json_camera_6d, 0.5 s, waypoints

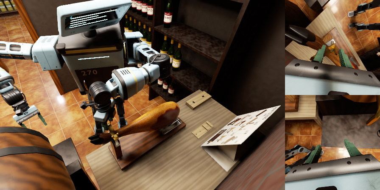R -600 189 894, 39 85 35, -66 52 -54, 75. L -166 138 760, 0 70 71, 24 -69 68, 44. Base. Camera 942, 1 -71 -70
{"right": {"position": [-0.600, 0.189, 0.894], "rotation": [0.645, 0.019, -0.764, -0.659, 0.519, -0.544], "gripper": 0.075}, "left": {"position": [-0.166, 0.138, 0.760], "rotation": [-0.970, -0.174, 0.171, 0.244, -0.689, 0.683], "gripper": 0.044}, "base": [0.000, 0.000, 0.000]}

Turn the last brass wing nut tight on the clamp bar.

{"right": {"position": [-0.600, 0.189, 0.894], "rotation": [0.645, 0.019, -0.764, -0.659, 0.519, -0.544], "gripper": 0.075}, "left": {"position": [-0.167, 0.138, 0.761], "rotation": [-0.588, 0.571, -0.573, -0.809, -0.419, 0.412], "gripper": 0.044}, "base": [0.000, 0.000, 0.000]}
